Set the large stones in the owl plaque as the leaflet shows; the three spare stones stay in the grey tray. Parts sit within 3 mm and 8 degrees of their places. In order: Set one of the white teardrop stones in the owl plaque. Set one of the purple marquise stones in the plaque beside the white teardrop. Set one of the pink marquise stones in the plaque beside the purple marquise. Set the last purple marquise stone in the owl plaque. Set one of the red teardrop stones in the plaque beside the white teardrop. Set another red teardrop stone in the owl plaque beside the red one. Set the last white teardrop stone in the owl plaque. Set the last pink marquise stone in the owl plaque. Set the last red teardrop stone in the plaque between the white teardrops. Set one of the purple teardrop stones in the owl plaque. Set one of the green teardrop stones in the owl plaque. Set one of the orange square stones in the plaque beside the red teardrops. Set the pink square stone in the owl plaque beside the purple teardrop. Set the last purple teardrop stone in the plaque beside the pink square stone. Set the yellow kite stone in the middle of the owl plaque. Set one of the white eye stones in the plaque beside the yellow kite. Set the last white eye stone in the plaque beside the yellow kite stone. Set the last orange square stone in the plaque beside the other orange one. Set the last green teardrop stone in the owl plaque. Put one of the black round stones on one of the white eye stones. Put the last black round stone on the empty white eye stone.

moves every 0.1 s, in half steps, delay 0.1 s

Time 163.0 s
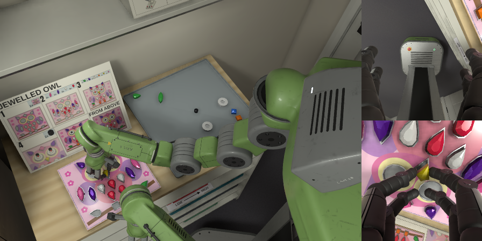C556 R442792386500600500452500412015t518486647i518517647m482512646r482487645e518738374 L483769324500600500511500599126t518574647i518426647m482426647r482574647e542724278

R504500501501508502500
R505504503500512500500
R505510503500510500500
R503512501
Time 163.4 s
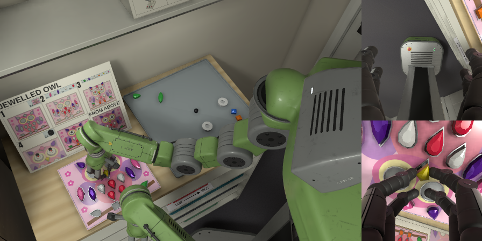C556 R442793386500600500447500415015t518486647i518517647m482512646r482487645e518738374 L483769324500600500511500599126t518574647i518426647m482426647r482574647e542724278

R502514499
R502510499
R501506497t500504499i500493497
hold
